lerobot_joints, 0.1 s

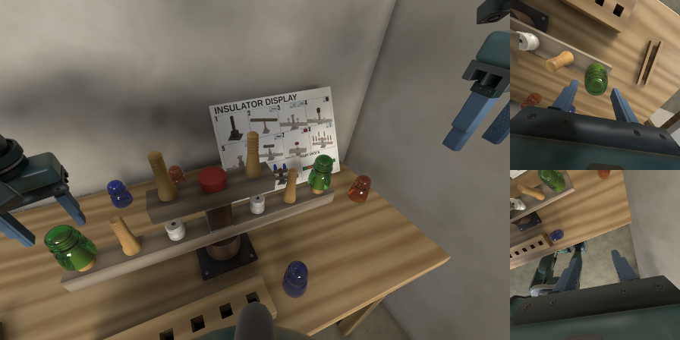R joints 140 62 -110 108 -61 106 32, 371 -297 376, 1 0 -100, 24 -97 0, 59. L joints 108 82 -96 127 99 -97 -100, 334 334 224, 0 -1 -100, -56 83 -1, 61. Torso joints 356. Base. Head 0 40. Camera 114 0 534, 77 0 -64, 0 -100 0
{"right_j1.pos": 139.5, "right_j2.pos": 61.8, "right_j3.pos": -109.7, "right_j4.pos": 108.2, "right_j5.pos": -61.0, "right_j6.pos": 105.8, "right_j7.pos": 32.4, "right_grip.pos": 54, "left_j1.pos": 107.6, "left_j2.pos": 81.8, "left_j3.pos": -95.9, "left_j4.pos": 126.7, "left_j5.pos": 99.2, "left_j6.pos": -97.2, "left_j7.pos": -100.4, "left_grip.pos": 55, "t1.pos": 356.4, "forward.pos": 0.0, "left.pos": 0.0, "turn_left.pos": 0.0, "pan.pos": 0.0, "tilt.pos": 40.1}

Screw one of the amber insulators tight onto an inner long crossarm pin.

{"right_j1.pos": 139.5, "right_j2.pos": 61.8, "right_j3.pos": -109.7, "right_j4.pos": 108.1, "right_j5.pos": -61.0, "right_j6.pos": 105.8, "right_j7.pos": 32.4, "right_grip.pos": 54, "left_j1.pos": 109.4, "left_j2.pos": 72.9, "left_j3.pos": -93.6, "left_j4.pos": 118.2, "left_j5.pos": 100.4, "left_j6.pos": -99.8, "left_j7.pos": -98.6, "left_grip.pos": 57, "t1.pos": 356.3, "forward.pos": 0.0, "left.pos": 0.0, "turn_left.pos": 0.0, "pan.pos": 0.2, "tilt.pos": 40.2}
